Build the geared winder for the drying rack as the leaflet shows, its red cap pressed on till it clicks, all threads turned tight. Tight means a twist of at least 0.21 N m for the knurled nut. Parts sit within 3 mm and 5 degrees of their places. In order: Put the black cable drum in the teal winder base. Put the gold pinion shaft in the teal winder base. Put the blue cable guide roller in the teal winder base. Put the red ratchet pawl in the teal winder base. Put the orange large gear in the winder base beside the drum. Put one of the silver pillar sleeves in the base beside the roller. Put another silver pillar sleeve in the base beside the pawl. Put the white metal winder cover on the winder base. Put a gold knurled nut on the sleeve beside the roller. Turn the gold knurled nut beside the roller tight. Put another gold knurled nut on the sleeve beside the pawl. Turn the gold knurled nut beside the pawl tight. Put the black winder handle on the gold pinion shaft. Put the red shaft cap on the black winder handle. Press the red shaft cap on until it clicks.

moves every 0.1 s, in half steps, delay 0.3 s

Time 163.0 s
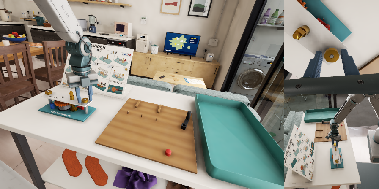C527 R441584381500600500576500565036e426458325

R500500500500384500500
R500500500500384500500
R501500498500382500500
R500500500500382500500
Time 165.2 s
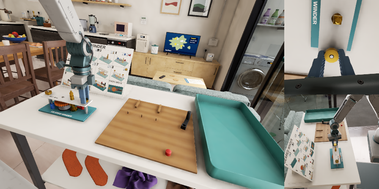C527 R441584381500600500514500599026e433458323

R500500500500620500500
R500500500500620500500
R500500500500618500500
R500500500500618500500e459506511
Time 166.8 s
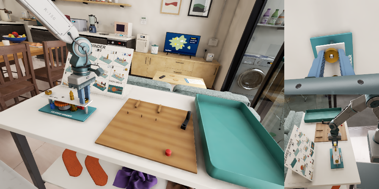C527 R442584381500600500462500408026e401464331

R500500500500586500500
R500500500500556500500
R500500500500542500500
R500500500500538500500
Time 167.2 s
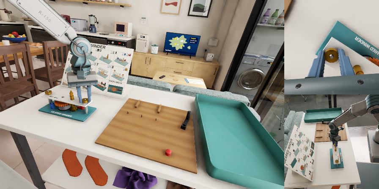C527 R442584381500600500406500467026e392470334

R500500500500538500500
R500500500500536500500
R500500500500528500500
R500500500500500500500
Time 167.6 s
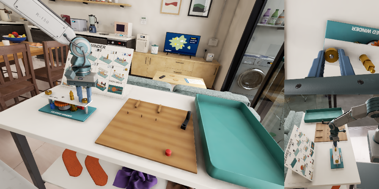C527 R442584381500600500400500501026e388472335

hold
hold
hold
hold
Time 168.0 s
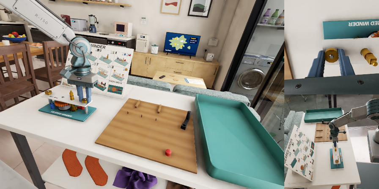C527 R442584381500600500401500517026e387474336

R500500500500500500500
R500500500500506500500
R500500500500514500500
hold
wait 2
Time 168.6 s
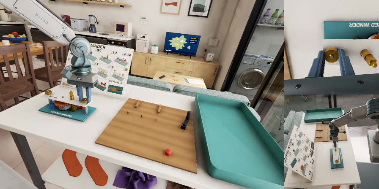C527 R442584381500600500401500516026e387474336

R500500500500504500510
R500500500500504500508
hold
R500500500500500500500
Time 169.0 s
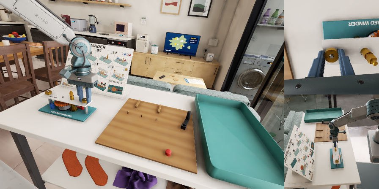C527 R442584381500600500402500520026e386474336

R500488500
R500468500
R507458498500496500500
R521462496500486500500
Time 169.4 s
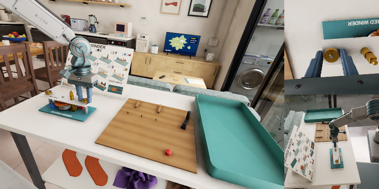C527 R442584381500600500402500521034e386474336

R545474494500468500500
R574484489500448500500
R599492485500428500500
R619498483500414500500
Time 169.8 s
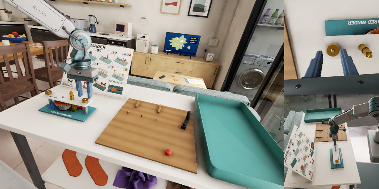C527 R443577380500600500401500517034e387470333

R629502483500408500500
R632506482500404500500e609504518
R632508482500404500500e608510517
R630510481500404500500e610514511
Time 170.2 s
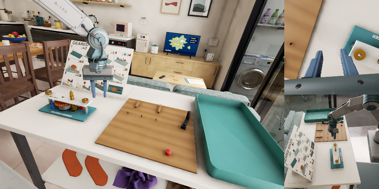C527 R462575378500600500404500470034e404467335

R631512480500404500500e612518505
R631514480501404498500e611524499
R630516481503404500500e609530495
R630518481500404500500e610538491
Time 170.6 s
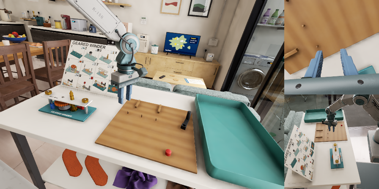C527 R489577375500600499444499417034e427468338

R629518483500406500500e610544488
R625520482501410498500
R613520483501416498500
R602522485500424500500
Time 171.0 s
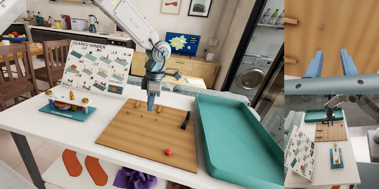C527 R516580371500600500509500400034e450475338

R585520487500436500500
R570520491501448498500
R552518495501462498500
R535520494500474500500
